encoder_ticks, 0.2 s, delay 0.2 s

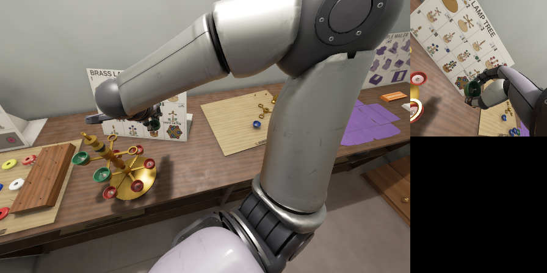R joints 158 16 44 115 -72 -65 103, 453 -46 221, 0 -1 -100, 87 -50 0, 34, tips 12 15 105, 20 62 105, 5 61 106, -8 36 47. Torso joints 693. Base. Head -31 54. Camera 113 -38 556, 51 -30 -81, -51 -86 0
3842,2231,2544,3360,1227,1308,3225,34,12,15,105,20,62,105,5,61,106,-8,36,47,693,0,0,2048,1697,2662

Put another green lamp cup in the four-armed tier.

3770,2199,2638,3245,1219,1359,3027,19,13,27,103,19,57,104,5,55,104,-8,35,48,692,0,0,2048,1698,2661
